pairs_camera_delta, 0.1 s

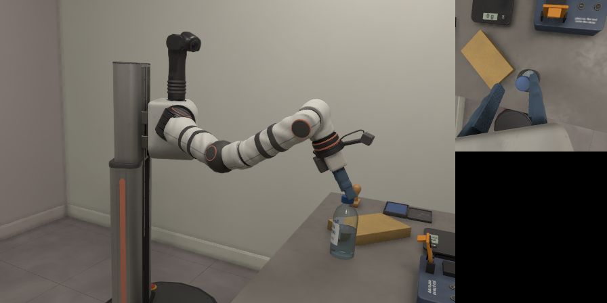R 293 100 941, 45 88 16, -5 20 -98, 56. Camera 1197, 4 -98 -20

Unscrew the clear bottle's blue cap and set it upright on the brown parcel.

position x=-1 y=+6 z=+5 rotation rx=+0.1 ry=+0.0 rz=-0.1 grip=-15
